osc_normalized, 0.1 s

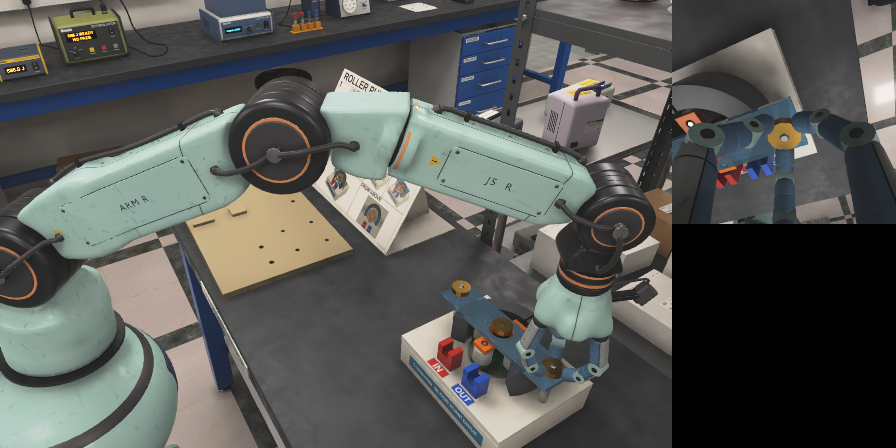R 405 -535 136, 0 0 -100, -92 -38 0, 21, tips 0 -18 146, 17 7 146, -17 11 146. Base. Camera -112 -650 691, 58 58 -58, 70 -72 -3

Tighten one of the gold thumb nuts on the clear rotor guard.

[0.000, 0.000, 0.006, 0.000, 0.000, -0.139, 0.90, 0.000, 0.000, 0.000, 0.000, 0.000, 0.000, 0.000, 0.000, 0.000, 0.000, 0.000, 0.000]
